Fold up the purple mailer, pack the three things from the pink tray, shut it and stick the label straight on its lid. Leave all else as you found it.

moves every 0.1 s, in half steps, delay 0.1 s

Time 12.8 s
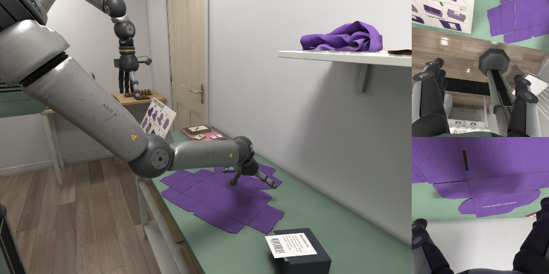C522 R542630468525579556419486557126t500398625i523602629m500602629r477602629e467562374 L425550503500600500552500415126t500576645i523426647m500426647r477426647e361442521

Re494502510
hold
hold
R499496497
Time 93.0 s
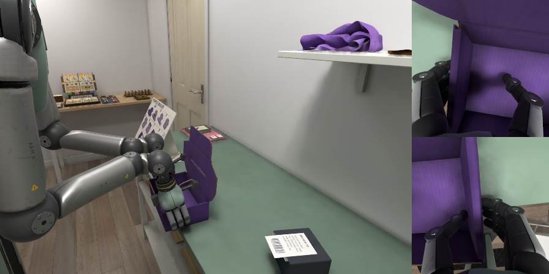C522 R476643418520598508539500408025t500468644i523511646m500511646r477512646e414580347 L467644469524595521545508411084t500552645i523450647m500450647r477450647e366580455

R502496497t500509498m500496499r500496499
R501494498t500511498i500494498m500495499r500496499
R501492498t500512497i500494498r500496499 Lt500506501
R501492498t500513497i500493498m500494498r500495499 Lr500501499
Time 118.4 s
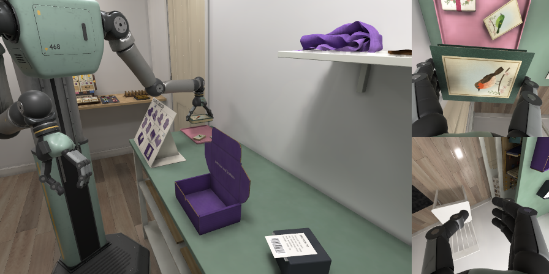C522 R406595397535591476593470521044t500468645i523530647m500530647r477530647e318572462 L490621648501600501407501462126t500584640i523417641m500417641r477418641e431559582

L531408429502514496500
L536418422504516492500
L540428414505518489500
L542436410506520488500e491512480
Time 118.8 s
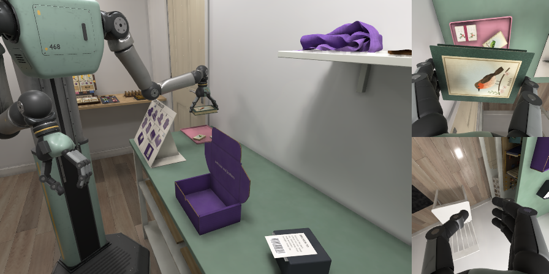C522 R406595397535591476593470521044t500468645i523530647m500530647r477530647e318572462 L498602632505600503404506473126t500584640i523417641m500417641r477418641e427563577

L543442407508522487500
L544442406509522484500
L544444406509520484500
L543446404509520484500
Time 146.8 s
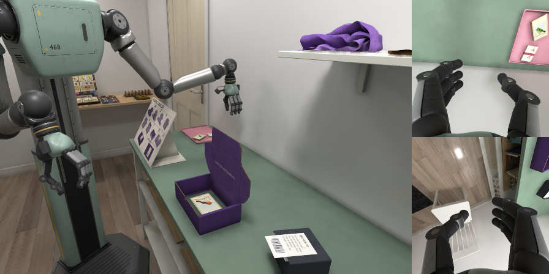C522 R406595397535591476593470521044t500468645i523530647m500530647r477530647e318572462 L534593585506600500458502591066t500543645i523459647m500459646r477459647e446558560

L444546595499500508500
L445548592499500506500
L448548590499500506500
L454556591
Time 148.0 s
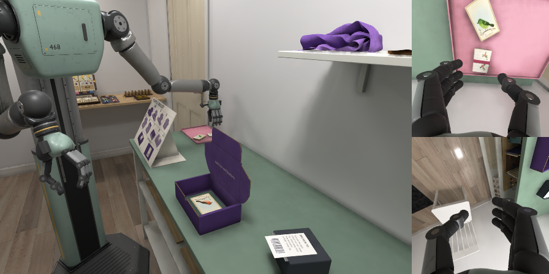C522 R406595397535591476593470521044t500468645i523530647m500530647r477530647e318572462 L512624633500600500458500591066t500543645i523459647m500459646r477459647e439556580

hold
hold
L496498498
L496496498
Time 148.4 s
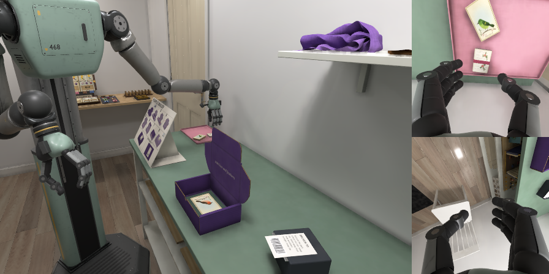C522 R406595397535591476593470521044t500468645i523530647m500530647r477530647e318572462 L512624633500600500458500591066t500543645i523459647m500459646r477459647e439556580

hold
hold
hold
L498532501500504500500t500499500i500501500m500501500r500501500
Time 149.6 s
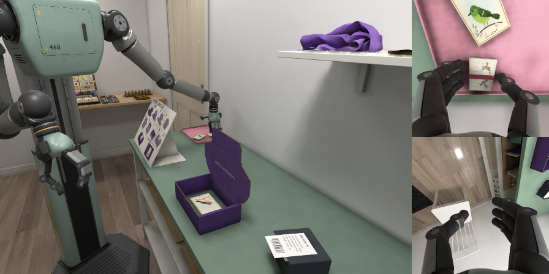C522 R406595397535591476593470521044t500468645i523530647m500530647r477530647e318572462 L512644633500600500464500593063t500541645i523460647m500460646r477460647e445550584

hold
Lt500498500i500502500m500502500r500502500
Lt500495500i500505500m500505500r500505500
hold
Lt500495500i500505500m500505500r500505500
Lt500495500i500505500m500505500r500505500
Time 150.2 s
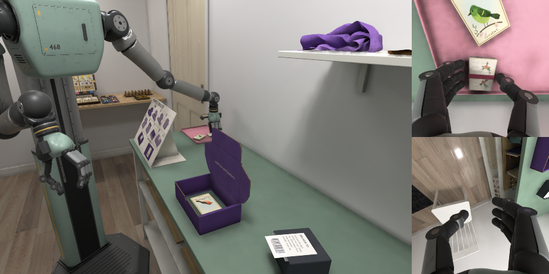C522 R406595397535591476593470521044t500468645i523530647m500530647r477530647e318572462 L512644633500600500464500593058t500539645i523463647m500463646r477462647e445550584

Lt500495500i500505500m500505500r500505500
Lt500495500i500505500m500505500r500505500
Lt500495500i500505500m500505500r500505500
Lt500499500i500501500m500500501r500501500
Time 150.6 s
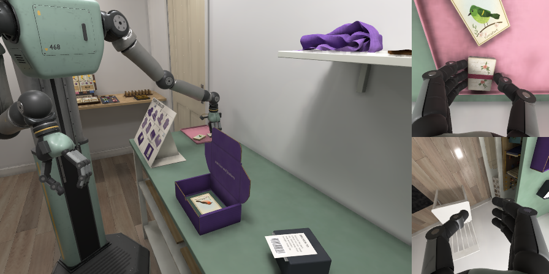C522 R406595397535591476593470521044t500468645i523530647m500530647r477530647e318572462 L512644633500600500464500593047t500534645i523469647m500469647r477469647e445550584

Lt500495499i500502500m500501500r500502500
Lt500490498i500504499m500504499r500504499
Lt500487497i500506499m500506499r500506499
Lt500488497
Lt500488497i500507498m500506498r500507498
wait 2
L499472498
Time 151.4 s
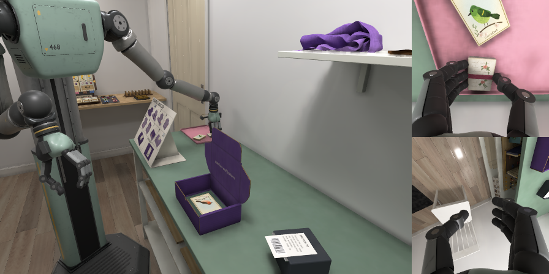C522 R406595397535591476593470521044t500468645i523530647m500530647r477530647e318572462 L512644633500600500464500593045t500533645i523470646m500470646r477470646e445550584

L499446496
L498432487498500501500
L500424476
L507414461498500504500
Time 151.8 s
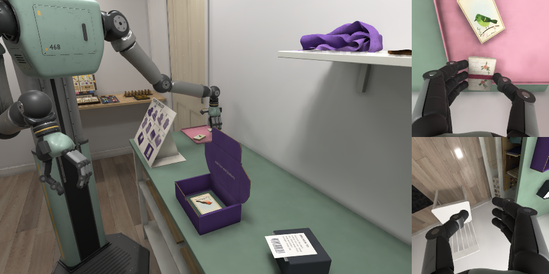C522 R406595397535591476593470521044t500468645i523530647m500530647r477530647e318572462 L513633631500600500464500593045t500533645i523470646m500470646r477470646e441554581

L512410448
L520410435498500504500
L525416427497500502500
L535422417499500498500
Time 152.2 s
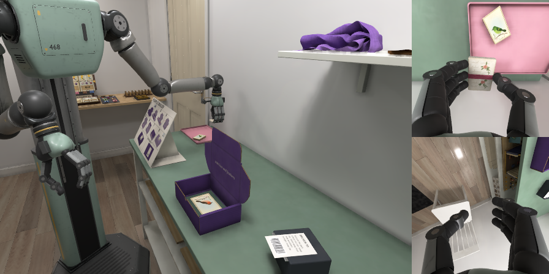C522 R406595397535591476593470521044t500468645i523530647m500530647r477530647e318572462 L517614619497600499464500593045t500533645i523470646m500470646r477470646e440558574

L542434413500498497500
L550440407501498494500
L551448406501500492500
L549450402501500492500
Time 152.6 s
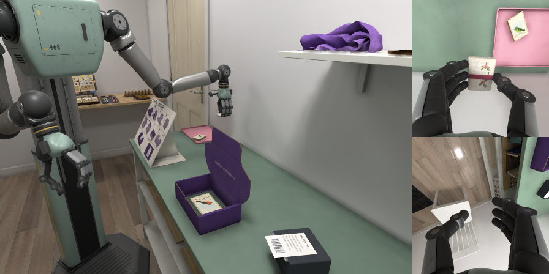C522 R406595397535591476593470521044t500468645i523530647m500530647r477530647e318572462 L527600600501600500463501593045t500533645i523470646m500470646r477470646e444558566

L545448400500498490500
L534448401501498487500
L520450399499500484500
L505452394496500481500
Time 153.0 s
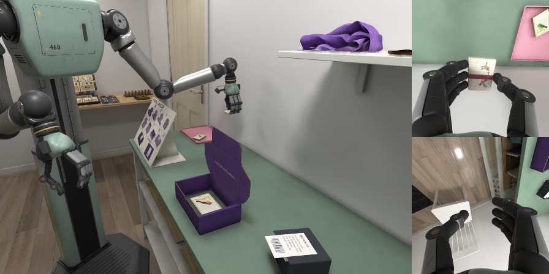C522 R406595397534591476593470521044t500468645i523530647m500530647r477530647e318572462 L536588578509600501462502593045t500533645i523470646m500470646r477470646e447558558

L495452391495500479500e473520461
L488452389496500476500
L485454391496500476500
L483456388494500477500
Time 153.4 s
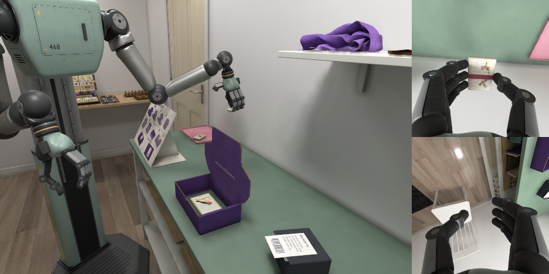C522 R406595397535591476593470521044t500468645i523530647m500530647r477530647e318572462 L536578553526597499463511592045t500533645i523470646m500470646r477470646e441562550

L483454388494500477500
L478456388491500480500
L473458392489500484500
L468460391487502485500
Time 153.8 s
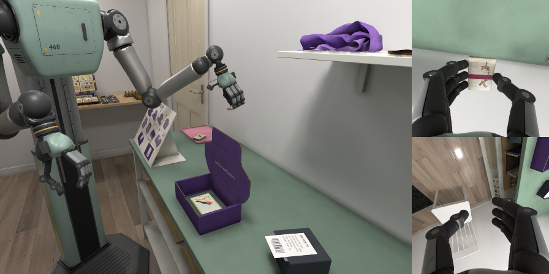C522 R406595397535591476593470521044t500468645i523530647m500530647r477530647e318572462 L532569528541591494466522591045t500533645i523470646m500470646r477470646e434566544

L465460393485502486500
L463460391482502488500
L462462393482504491500
L459466392482504491500
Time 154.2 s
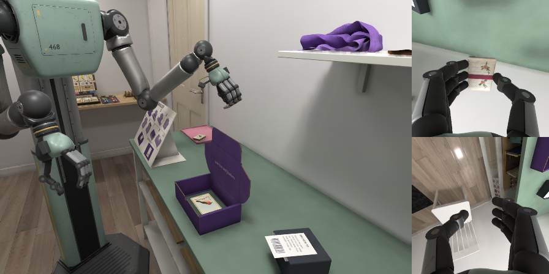C522 R406595397535591476593470521044t500468645i523530647m500530647r477530647e318572462 L525560504550585483469535588045t500533645i523470646m500470646r477470646e430567540

L457470393484504491500
L454482396486502498500
L451492398487502502500
L447504396487504506500
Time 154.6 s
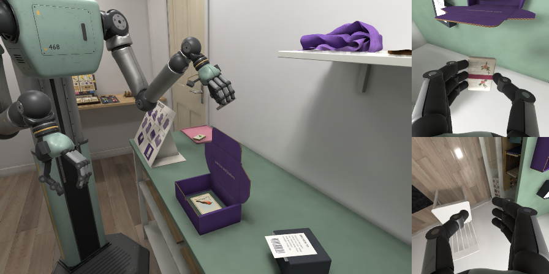C522 R406595397535591476593470521044t500468645i523530647m500530647r477530647e318572462 L515555480552581473472546584045t500533645i523470646m500470646r477470646e429567537

L442512396489506512500
L441516397490504514500
L440518396490504514500
L441518397490504514500
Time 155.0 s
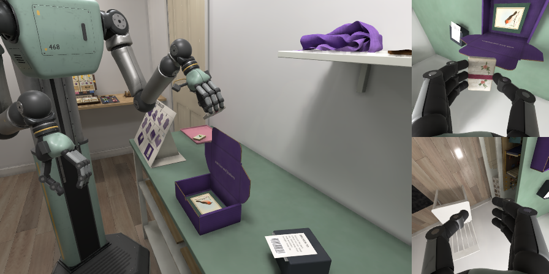C522 R406595397535591476593470521044t500468645i523530647m500530647r477530647e318572462 L503558457545583466471550582045t500533645i523470646m500470646r477470646e429567530

L444516405490504514500
L464508445
L487500485497502502500
L500498503
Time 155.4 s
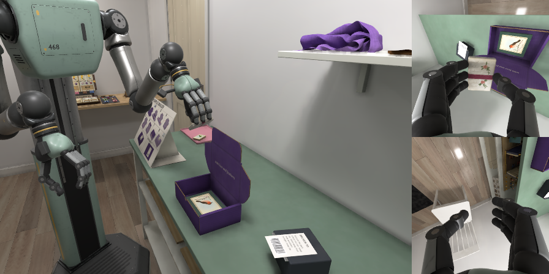C522 R406595397535591476593470521044t500468645i523530647m500530647r477530647e317572462 L494561441538584461468551580045t500533645i523470646m500470646r477470646e427565522

hold
hold
hold
hold
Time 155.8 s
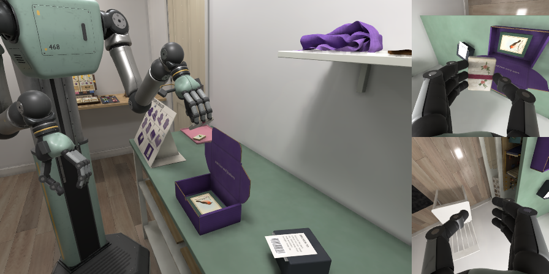C522 R406595397535591476593470521044t500468645i523530647m500530647r477530647e317572462 L494561441537584460469552580045t500533645i523470646m500470646r477470646e426565521

L500500503
hold
hold
hold
L494544512510500508500
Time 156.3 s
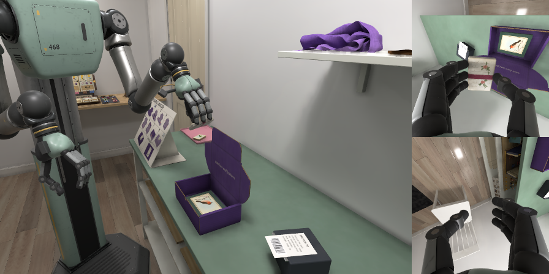C522 R406595397535591476593470521044t500468645i523530647m500530647r477530647e318572462 L494561441537584460469552580045t500533645i523470646m500470646r477470646e426565521

L489592522519500516500
L488610525520500518500
L490608524520500518500
L493608525521500520500
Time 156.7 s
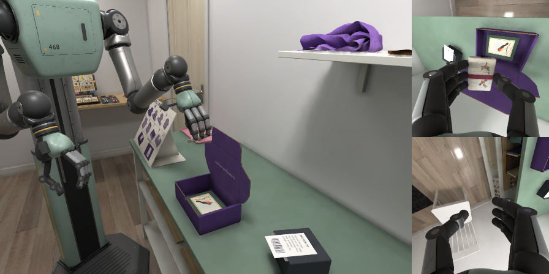C522 R406595397535591476593470521044t500468645i523530647m500530647r477530647e318572462 L492578444529591470464540585045t500533645i523470646m500470646r477470646e423567524

L496606522521500520500
L503610518521500520500
L509606513521500520500
L514602510518500519500
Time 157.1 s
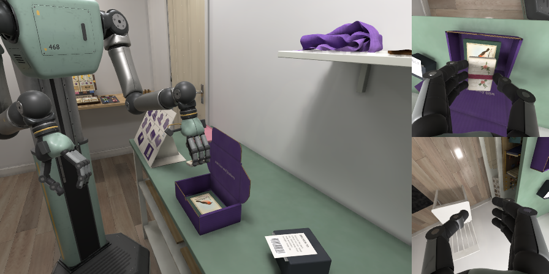C522 R406595397535591476593470521044t500468645i523530647m500530647r477530647e318572462 L492603449515598485460520590045t500533645i523470646m500470646r477470646e422567522

L515598507516500516500
L509590506512500511500
L506576505507500507500
L503562505503500505500
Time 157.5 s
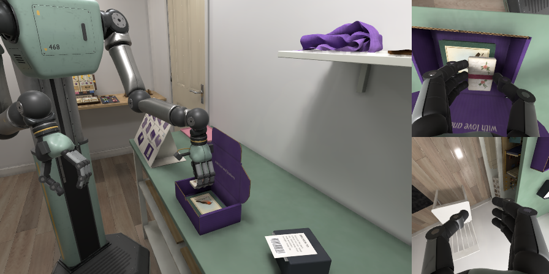C522 R406595397535591476593470521044t500468645i523530647m500530647r477530647e317572462 L494622451503600497459504591045t500533645i523470646m500470646r477470646e428563516

L502550503501500502500
L500540503
L498530501
L498514501
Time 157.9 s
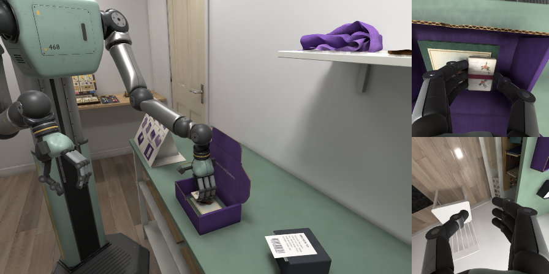C522 R406595397535591476593470521044t500468645i523530647m500530647r477530647e317572462 L495637451500600500458500591045t500533645i523470646m500470646r477470646e431560513

hold
L497504502i500506499r500505499
hold
L498498501
hold
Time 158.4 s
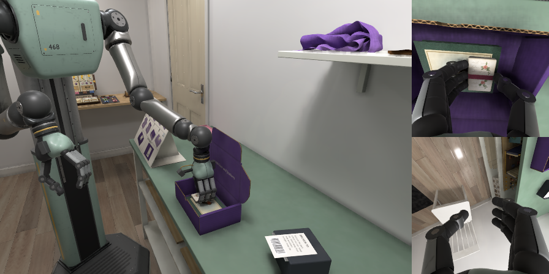C522 R406595397535591476593470521044t500468645i523530647m500530647r477530647e318572462 L495638451500600500458500591045t500533645i523470646m500470646r477470646e431560512

hold
L500500503
L498498501
hold
hold
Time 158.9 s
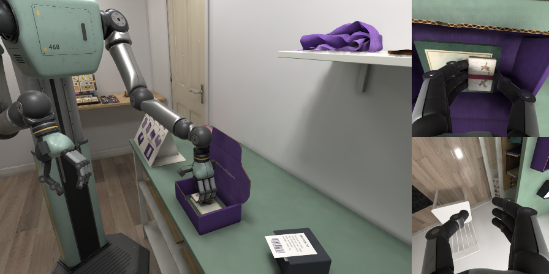C522 R406595397535591476593470521044t500468645i523530647m500530647r477530647e318572462 L495638451500600500458500591045t500533645i523470646m500470646r477470646e431560512

hold
Lm500505500r500505500
Lt500494499i500503500m500503500r500503500
Lt500501500i500500501m500501500r500501500
Li500499500m500500499r500500499
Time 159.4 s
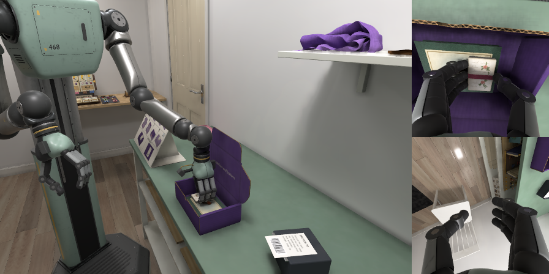C522 R406595397535591476593470521044t500468645i523530647m500530647r477530647e317572462 L495638451500600500458500591046t500533645i523470646m500469646r477469647e431560512

Lt500501500m500499500r500499500
Li500499499m500499500r500499500
Lt500501500i500498500m500498500r500498500
Lt500505500i500494500m500495500r500495500
Lt500507500m500494500r500494500
Lt500504500
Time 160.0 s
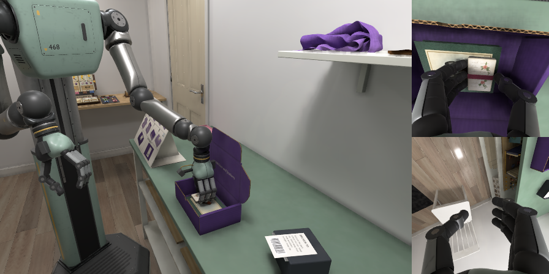C522 R406595397535591476593470521044t500468645i523530647m500530647r477530647e317572462 L495638451500600500458500591050t500535645i523467646m500467646r477467646e431560512

Li500498500
L497468502499500498500
L494422502497500495500
L490390500492500491500
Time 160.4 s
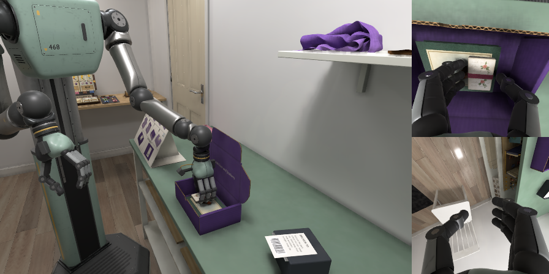C522 R406595397535591476593470521044t500468645i523530647m500530647r477530647e317572462 L495636451501600500458501591059t500540645i523463647m500462646r477462646e430561513

L484382499488500489500
L483380497484500484500
L484382494482500481500
L488384489479500480500
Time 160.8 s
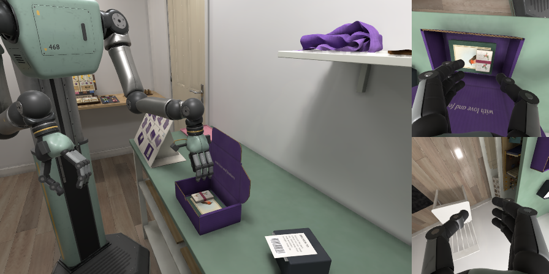C522 R406595397535591476593470521044t500468645i523530647m500530647r477530647e317572462 L493614450508599492459511591060t500540645i523463647m500462646r477462646e424566520

L494384485479500480500
L501384480478500479500
L507384478478500479500
L510382476479500480500
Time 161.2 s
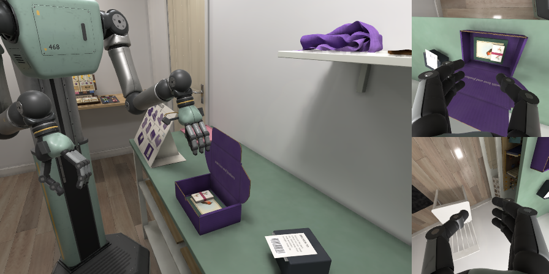C522 R406595397535591476593470521044t500468645i523530647m500530647r477530647e318572462 L491588447523594476462531587060t500540645i523463647m500462646r477462646e422568524

L510382476479500480500
L506414484483500485500
L501462494
hold
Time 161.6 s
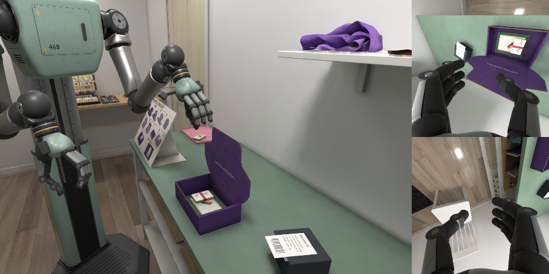C522 R406595397535591476593470521044t500468645i523530647m500530647r477530647e318572462 L494562441537584461469551580060t500540645i523463647m500462646r477462646e425566521

L500500503
hold
hold
B501500500
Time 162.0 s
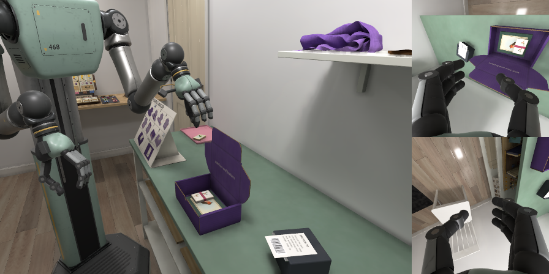C522 R406595397535591476593470521044t500468645i523530647m500530647r477530647e318572462 L494561441537584460469552580060t500540645i523463647m500462646r477462646e425566521

B507497500
B517492499
B529486499
B539481499
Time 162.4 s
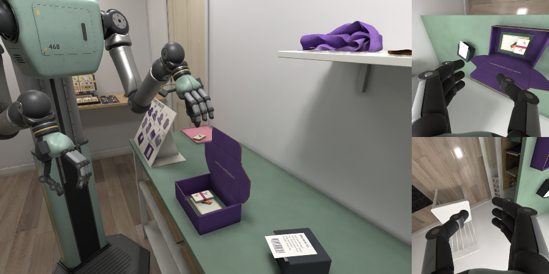C522 R407594395535590476593470521044t500468645i523530647m500530647r477530647e319572459 L495561439537584460469552580060t500540645i523463647m500462646r477462646e427566518

B547478498
B551476498
B553475498
B551475498
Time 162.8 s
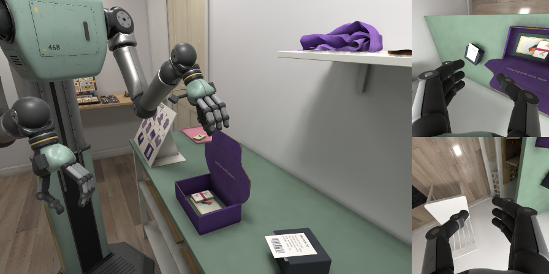C522 R418595374534591476593470521044t500468645i523530647m500530647r477530647e330572440 L506562418537584460469551580060t500540645i523463647m500462646r477462646e438565498

B547477498
B542480498
L496496505 B534485499
B523490499
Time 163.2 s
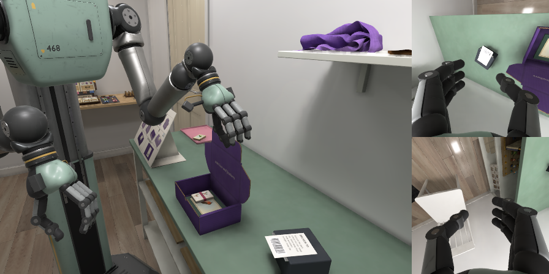C522 R429595353534591476593470520044t500468645i523530647m500530647r477530647e341572420 L517561396537584460470551580060t500540645i523463647m500462646r477462646e450566478

B512494500
hold
hold
hold
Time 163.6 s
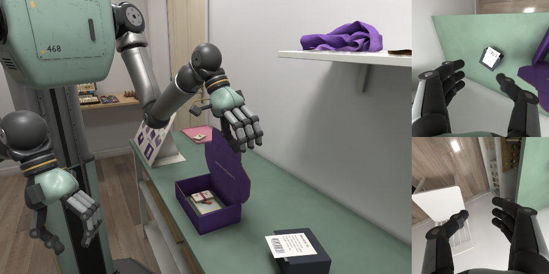C522 R432595347534591476593470520044t500468645i523530647m500530647r477530647e344572414 L521562390537584460470551580060t500540645i523463647m500462646r477462646e453566471

hold
hold
hold
hold
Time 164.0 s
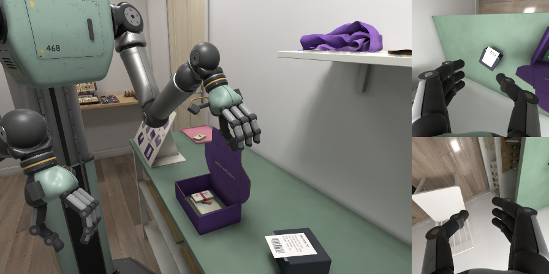C522 R432595348534591476593470520044t500468645i523530647m500530647r477530647e345572414 L520561391537584460470552580060t500540645i523463647m500462646r477462646e453565471

hold
hold
L498498511i500499500
L508494553502496496500t500504500i500496500m500496500r500496500
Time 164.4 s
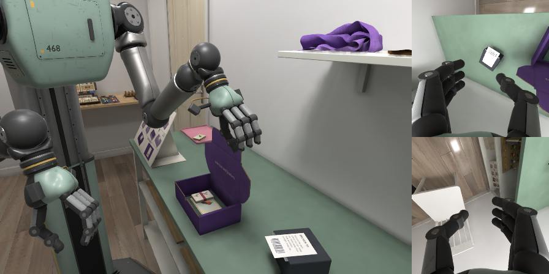C522 R432595348534591476593470520044t500468645i523530647m500530647r477530647e344572414 L520561390537584460470552580060t500540645i523463647m500462646r477462646e453566471

L518490598505492494500
L520488621507492493500t500503500r500497500
L519488626507492493500
L520488624509492491500
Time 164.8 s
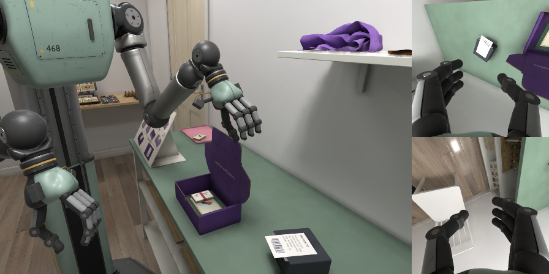C522 R432595347534591476593470520044t500468645i523530647m500530647r477530647e345572414 L524560408542584464468550581066t500542645i523459647m500459646r477459646e452568481

L520488621509492491500
L522490620509490491500
L522494620510490493500
L523498621511490495500
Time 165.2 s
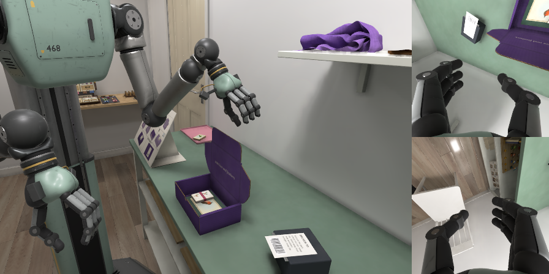C522 R432595348534591476593470520044t500468645i523530647m500530647r477530647e345572414 L529558435549582471466548581066t500543645i523459646m500459646r477459646e447571491

L523502621511488495500
L524504620513488493500
L524506620514488495500
L522510620515488497500
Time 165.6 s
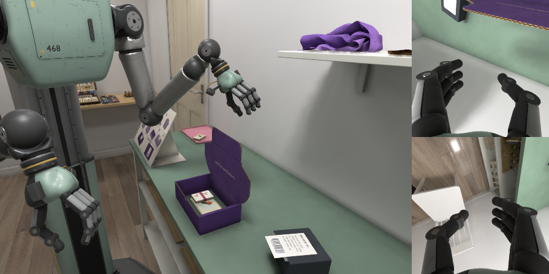C522 R432595348534591476593470520044t500468645i523530647m500530647r477530647e345572414 L535558462554582482462543582066t500543645i523459646m500459646r477459646e442572498

L519512619514488500500
L512518619514488502500
L503522618514488502500
L496524618512488503500
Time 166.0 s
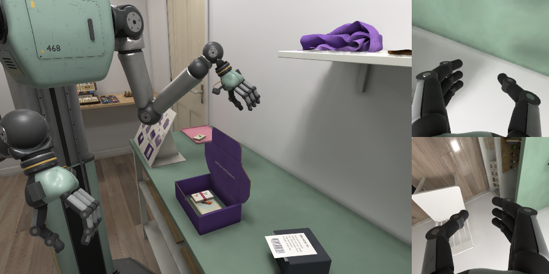C522 R432595348534591476593470520044t500468645i523530647m500530647r477530647e345572414 L539561485555583493456536582066t500543645i523459646m500459646r477459646e440573502

L492528619512486506500
L491530617511486509500
L491528617511488509500
L487530615510490510500
